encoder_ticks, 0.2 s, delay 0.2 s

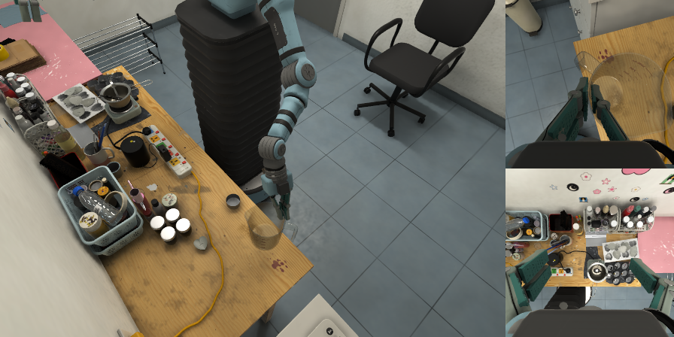R joints 85 0 46 0 -111 0, 612 -212 532, 33 0 -94, 0 -100 0, 120. L joints 6 47 59 24 -58 62, 322 635 135, 15 44 -89, 96 -27 2, 4. Torso joints 487. Camera 668 895 976, -38 -44 -82, -76 65 0
3011,2048,2568,2048,786,2049,120,2113,2582,2722,2327,1386,2751,4,487

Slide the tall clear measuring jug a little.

3012,2048,2565,2047,788,2049,120,2112,2582,2724,2324,1387,2754,49,487
